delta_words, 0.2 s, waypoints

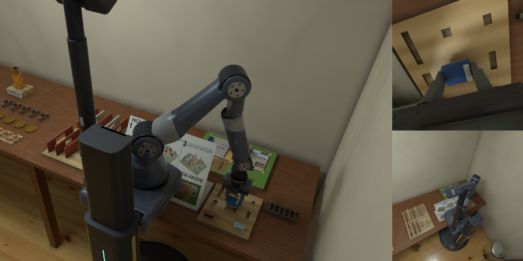R 241 1021 957, 0 100 0, 91 0 -41, 49. Base. Camera 1062, 5 57 82, 100 -8 0

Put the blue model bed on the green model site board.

R right 21 up 12 away 37 close 10 B500500500
